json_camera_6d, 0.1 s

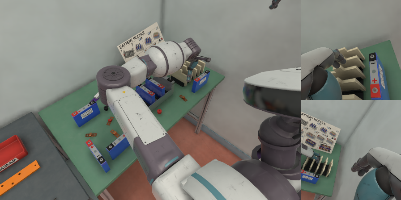R 581 -375 722, 2 66 75, -50 -65 58, 119, tips 21 -13 152, 30 130 154, 6 130 155. L 256 -178 1077, 0 66 75, -36 70 -61, 119, tips 22 37 138, 30 -152 138, 6 -153 139. Base. Camera 850, -2 -66 -75
{"right": {"position": [0.581, -0.375, 0.722], "rotation": [-0.869, 0.383, -0.314, -0.495, -0.646, 0.581], "gripper": 0.119, "thumb": [0.021, -0.013, 0.152], "index": [0.030, 0.130, 0.154], "middle": [0.006, 0.130, 0.155]}, "left": {"position": [0.256, -0.178, 1.077], "rotation": [0.932, 0.271, -0.242, -0.364, 0.703, -0.611], "gripper": 0.119, "thumb": [0.022, 0.037, 0.138], "index": [0.030, -0.152, 0.138], "middle": [0.006, -0.153, 0.139]}, "base": [0.000, 0.000, 0.000]}

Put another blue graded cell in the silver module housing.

{"right": {"position": [0.581, -0.375, 0.723], "rotation": [-0.868, 0.382, -0.316, -0.495, -0.646, 0.580], "gripper": 0.119, "thumb": [0.021, -0.013, 0.152], "index": [0.030, 0.130, 0.154], "middle": [0.006, 0.130, 0.155]}, "left": {"position": [0.308, -0.187, 1.083], "rotation": [0.806, 0.434, -0.403, -0.592, 0.617, -0.518], "gripper": 0.119, "thumb": [0.022, 0.037, 0.137], "index": [0.030, -0.151, 0.138], "middle": [0.006, -0.152, 0.139]}, "base": [0.000, 0.000, 0.000]}
